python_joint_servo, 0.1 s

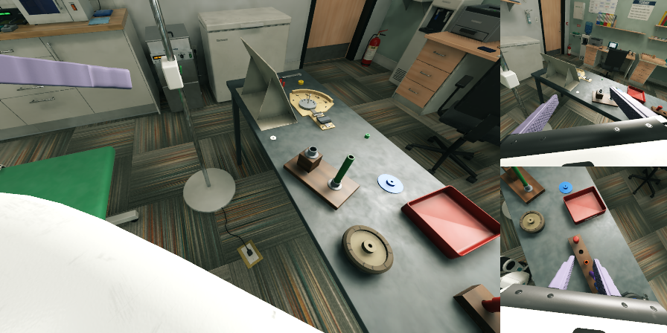R joints 77 125 -70 120 -73 72 -15, 289 -522 263, 39 8 -92, 19 -98 -1, 46. L joints 8 47 73 142 -76 107 26, 319 356 432, 85 -36 -39, -26 -92 28, 128. Torso joints 385. Base. Camera 140 31 569, 59 26 -77, 40 -92 0
right.servo_j([1.340, 2.186, -1.214, 2.097, -1.266, 1.258, -0.256])
right.gripper.move(0.046)
left.servo_j([0.143, 0.816, 1.275, 2.477, -1.330, 1.863, 0.462])
left.gripper.move(0.128)
torso.move(0.385)
base.move(0.000, 0.000, 0.000)

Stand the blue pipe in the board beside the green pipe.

right.servo_j([1.393, 2.256, -1.375, 1.990, -1.265, 1.221, -0.490])
left.servo_j([0.143, 0.812, 1.275, 2.479, -1.332, 1.863, 0.459])
torso.move(0.386)
